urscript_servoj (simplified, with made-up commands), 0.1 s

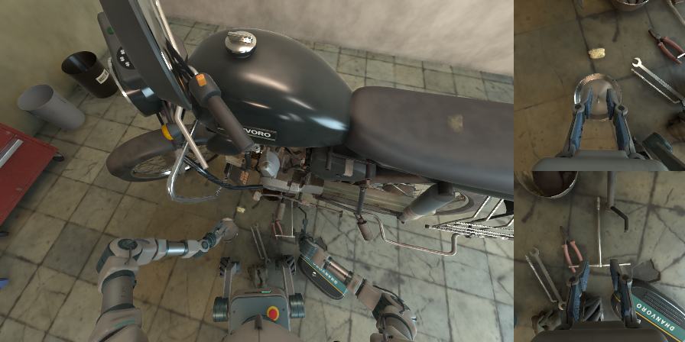R joints 29 40 -50 99 2 -55 -115, 408 -240 191, 36 -4 -93, -10 -99 0, 36. L joints 85 38 -133 89 153 31 112, 440 192 177, 43 -33 -84, -59 -81 1, 24. Torso joints 12. Base. Camera 390 -2 1230, 36 -1 -93, -4 -100 0
right: servoj([0.5121, 0.6904, -0.8794, 1.7269, 0.0286, -0.9630, -2.0063])
right: rq_move(161)
left: servoj([1.4775, 0.6606, -2.3127, 1.5528, 2.6643, 0.5469, 1.9570])
left: rq_move(191)
set_torso([0.012])
set_base([0.000, 0.000, 0.0000])

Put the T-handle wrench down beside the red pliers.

halt
